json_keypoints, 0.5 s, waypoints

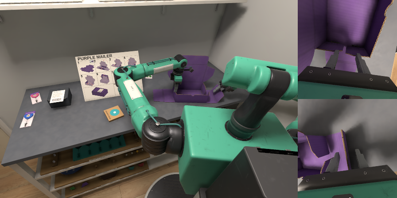R 659 -201 42, 23 39 -89, 8 -92 -38, 44. L 616 125 80, 0 0 -100, -100 -9 0, 48. Base. Camera -259 271 747, 74 3 -67, 8 -100 4
{"right": {"points": [630.6, -247.7, 149.5, 655.9, -171.7, 54.5, 661.2, -231.0, 30.3]}, "left": {"points": [616.0, 125.5, 200.0, 581.8, 122.0, 80.2, 649.5, 128.1, 79.9]}, "base": [0.0, 0.0, 0.000]}

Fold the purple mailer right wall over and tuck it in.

{"right": {"points": [632.6, -245.4, 147.7, 658.1, -186.1, 45.6, 660.3, -212.5, 34.8]}, "left": {"points": [615.0, 124.5, 182.5, 582.0, 121.1, 62.2, 650.1, 127.6, 62.8]}, "base": [-0.1, 0.0, 0.000]}
